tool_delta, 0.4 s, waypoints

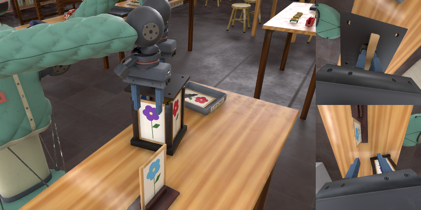R -35 378 615, 0 100 -1, -92 0 39, 51. L -9 393 840, 0 100 1, 92 0 -39, 16. Camera 657, -1 52 86, 100 2 0

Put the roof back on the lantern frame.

R500500500 L500500512500500500484
